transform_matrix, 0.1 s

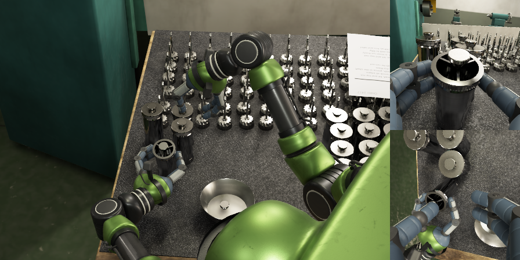R 677 -174 224, 30 6 -95, -58 -78 -24, 40, tips 0 -29 145, 12 28 146, -12 28 146. L 709 -99 98, 63 -78 -2, -78 -63 0, 49, tips 0 34 145, 12 -33 146, -12 -31 146. Camera -161 511 1157, 57 -46 -68, -64 -77 -1
right matrix: 0.755 -0.582 0.303 0.677 -0.625 -0.778 0.063 -0.174 0.199 -0.237 -0.951 0.224; gripper: 0.040; thumb: 0.000 -0.029 0.145; index: 0.012 0.028 0.146; middle: -0.012 0.028 0.146
left matrix: 0.009 -0.776 0.631 0.709 -0.013 -0.631 -0.776 -0.099 1.000 -0.001 -0.016 0.098; gripper: 0.049; thumb: 0.000 0.034 0.145; index: 0.012 -0.033 0.146; middle: -0.012 -0.031 0.146

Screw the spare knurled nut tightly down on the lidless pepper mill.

right matrix: 0.755 -0.582 0.303 0.677 -0.625 -0.778 0.063 -0.175 0.199 -0.237 -0.951 0.224; thumb: 0.000 -0.029 0.146; index: 0.012 0.028 0.147
left matrix: 0.011 -0.776 0.631 0.717 -0.014 -0.631 -0.776 -0.110 1.000 -0.001 -0.018 0.097; gripper: 0.055; thumb: 0.000 0.037 0.145; index: 0.012 -0.037 0.146; middle: -0.012 -0.035 0.146
